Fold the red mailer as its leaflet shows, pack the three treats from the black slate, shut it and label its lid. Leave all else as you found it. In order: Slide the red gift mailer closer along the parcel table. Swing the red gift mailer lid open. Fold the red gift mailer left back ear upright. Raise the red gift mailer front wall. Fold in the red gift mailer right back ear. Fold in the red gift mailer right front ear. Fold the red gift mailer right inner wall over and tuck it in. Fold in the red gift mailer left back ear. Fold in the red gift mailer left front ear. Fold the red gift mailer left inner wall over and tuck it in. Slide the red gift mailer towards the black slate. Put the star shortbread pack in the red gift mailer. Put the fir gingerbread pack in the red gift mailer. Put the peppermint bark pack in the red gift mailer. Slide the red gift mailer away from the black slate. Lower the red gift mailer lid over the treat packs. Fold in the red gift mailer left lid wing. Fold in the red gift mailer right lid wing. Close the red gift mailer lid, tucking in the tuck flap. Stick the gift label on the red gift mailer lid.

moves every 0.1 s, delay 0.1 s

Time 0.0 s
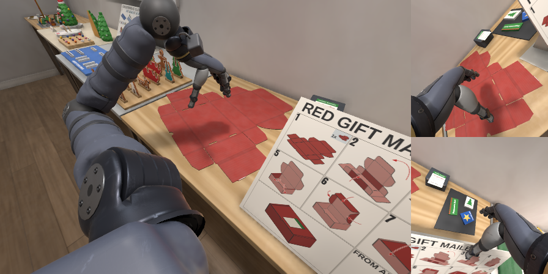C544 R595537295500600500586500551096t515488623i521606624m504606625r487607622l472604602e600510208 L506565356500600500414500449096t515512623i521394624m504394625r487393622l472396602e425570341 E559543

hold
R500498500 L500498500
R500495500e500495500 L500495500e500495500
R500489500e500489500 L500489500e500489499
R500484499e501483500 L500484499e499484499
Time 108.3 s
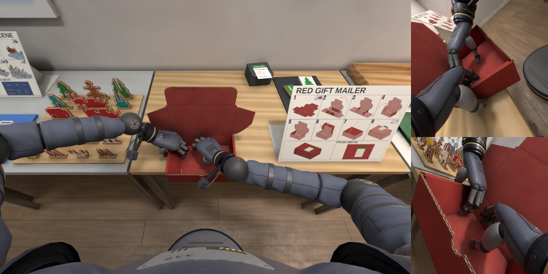C556 R497656333479593529446464576052t515513624i521580625m504580625r487580622l473583609e598610278 L471657333504600500400504499041t515476625i521420625m504420625r487422622l472428609e390575292 E500556

R502467493499501499500e507487511 L497501500500500502500t500496500l500499500
R495457484496502497500t500502500 L498501500t500493498i500504500m500502500r500502499l500494500
R488461475493504495500t500505500 L498502499500501501500t502476491i499514498m501508498r501504499
R482468471494505496500 L497502499500501501500t504462482i499522496m501512497r501506499
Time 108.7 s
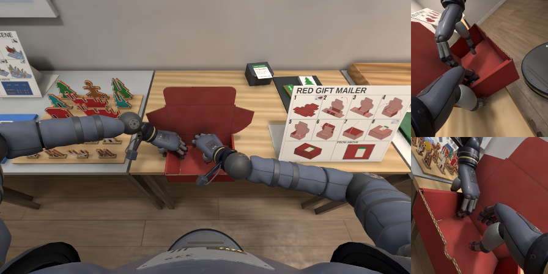C556 R497644330481595527446468578057t515508625i521580625m504580625r487580622l473583609e599606281 L470657332502600500400502500038t515473625i521420625m504420625r487422622l472427609e390574292 E500556

R477476470496505497500t500503500 L497501500t505463481i499523495m500511497r500506499l500501500
R471486469501505500500 L498500500500500501500i500525493m500513497r500507499l500503500
R465494469505505503500e459521495 Lt504469483i500525493r500507499
R462502471508506504500e457523489 Lt504471484i499524493m500511497r500506499l500503500
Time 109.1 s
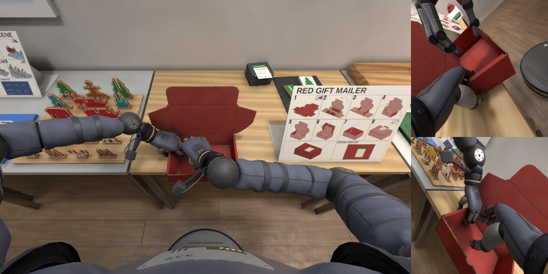C556 R488634317487596523451473583053t515513625i521580625m504580625r487580622l473583609e586611285 L469658332501600500400501501015t516459620i521428624m504428624r488428621l473425609e390574292 E500556

R463509475509507504500e458523484 Lt503477488i499519494m500509498l500503500
R471518486508508504500e468519483 Li499520493r500503500
R482523500506508503500e480512486 Lt503477487i499521493m501509498l500503500
R493518510504505502500e492504494 Lt504476486i499522492m501510497r500503500
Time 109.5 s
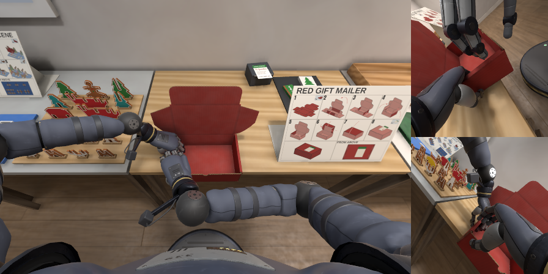C556 R473637308484592536462461584052t515513625i521580625m504580625r487580622l473583609e569620279 L469658332500600500400500501003t516452619i521434624m504434623r488433620l473429609e390574292 E500556

R499509514 Lt504475486r500504499l500503500
R501506511
R501507504
R501505501 Lt504473484i500523491m500511496r501504499l500503500
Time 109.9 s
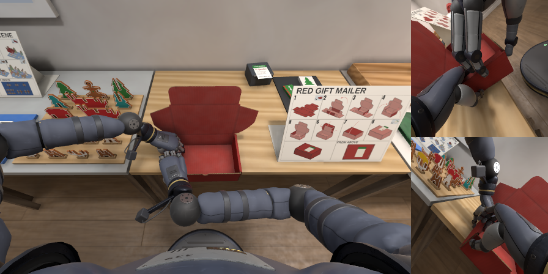C556 R471643312484590540466457584053t515512625i521580625m504581625r487580622l473583609e567621278 L469658332500600500400500501003t516453620i520435624m504434624r487434621l473432609e390574292 E500556

hold
hold
Rt500502499 Lt504473484r500504499l500503500
Rm499500500
